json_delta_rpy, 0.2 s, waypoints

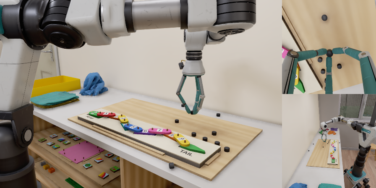R 379 -533 87, -1 -1 -100, 10 -99 1, 14, tips 0 -12 200, 13 8 200, -11 6 199. Base. Camera -555 -499 409, 95 17 -26, 17 -98 -2

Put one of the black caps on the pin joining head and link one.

{"arm": {"position": {"x": 27.6, "y": 187.7, "z": 0.0}, "rotation": {"roll": 0.4, "pitch": 0.1, "yaw": 0.0}, "grip": 0.00, "thumb": {"thumb_x": 0.0, "thumb_y": 5.1, "thumb_z": -1.6}, "index": {"index_x": -5.6, "index_y": -4.8, "index_z": -2.1}, "middle": {"middle_x": 4.7, "middle_y": -2.7, "middle_z": -1.7}}, "base": {"forward": -0.1, "left": 0.0, "turn_left": 0.0}}
